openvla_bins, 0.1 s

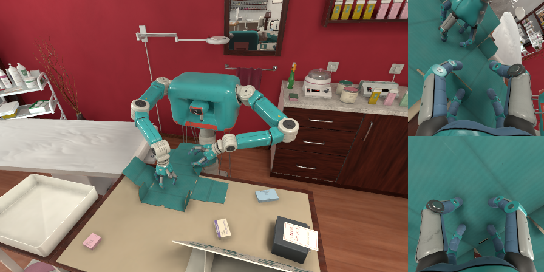R -192 235 1089, 4 83 56, -96 -12 24, 66, tips 0 -40 123, 37 0 123, 0 40 123, -38 0 123. L -51 118 1114, -83 40 39, -54 -73 -41, 67, tips 0 39 123, 40 0 123, 0 -41 124, -40 0 123. Base. Camera 817, -4 -83 -56

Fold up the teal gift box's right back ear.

128 128 128 128 128 128 133 128 128 128 129 128 128 128 128 128 128 128 128 121 132 134 127 131 124 126 128 128 128 128 128 128 128 128 128 128 128 128 128 128 128
